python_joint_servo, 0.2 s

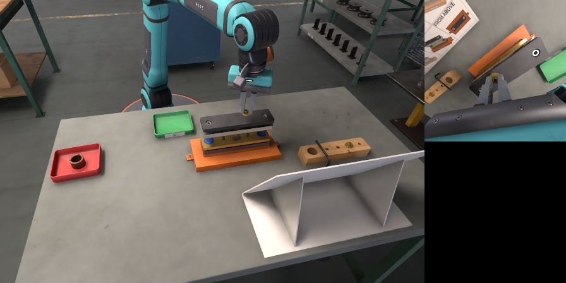R joints -38 12 80 0 88 -135, 630 438 193, 0 0 -100, -14 -99 0, 12. Camera 1274 381 668, -72 -5 -69, -8 100 1
arm.servo_j([-0.655, 0.203, 1.402, 0.002, 1.530, -2.348])
arm.gripper.move(0.012)

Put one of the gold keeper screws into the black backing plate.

arm.servo_j([-0.560, 0.140, 1.480, 0.003, 1.517, -2.678])
arm.gripper.move(0.000)
